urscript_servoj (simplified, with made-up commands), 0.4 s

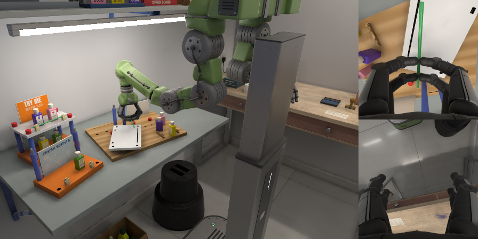R joints 100 -21 81 51 124 143 38, 10 -593 126, 0 0 -100, 97 -24 0, 126, tips 18 -74 147, 18 74 147, -18 74 147, -18 -74 147. L joints 1 -12 67 56 119 151 -4, 483 202 102, -7 -2 -100, 51 86 -5, 0, tips 18 9 129, 18 -7 130, -18 -8 130, -18 9 130. Torso joints 831. Base. Camera -438 958 677, 57 -70 -44, -77 -64 2
right: servoj([1.7488, -0.3740, 1.4124, 0.8843, 2.1652, 2.4888, 0.6594])
right: rq_move(0)
right: set_thumb([0.018, -0.074, 0.147])
right: set_index([0.018, 0.074, 0.147])
right: set_middle([-0.018, 0.074, 0.147])
right: set_ring([-0.018, -0.074, 0.147])
left: servoj([0.0249, -0.2181, 1.1626, 0.9694, 2.0704, 2.6298, -0.0738])
left: rq_move(254)
left: set_thumb([0.018, 0.009, 0.129])
left: set_index([0.018, -0.007, 0.130])
left: set_middle([-0.018, -0.008, 0.130])
left: set_ring([-0.018, 0.009, 0.130])
set_torso([0.831])
set_base([0.000, 0.000, 0.0000])

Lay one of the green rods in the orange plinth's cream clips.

right: servoj([1.7487, -0.3748, 1.4123, 0.8856, 2.1653, 2.4882, 0.6599])
left: servoj([0.3266, -0.2242, 1.2005, 0.9735, 1.9149, 2.7868, 0.1713])
left: rq_move(255)
left: set_thumb([0.018, 0.007, 0.128])
left: set_index([0.018, -0.004, 0.128])
left: set_middle([-0.018, -0.003, 0.127])
left: set_ring([-0.018, 0.004, 0.127])
set_base([0.000, 0.000, 0.0001])
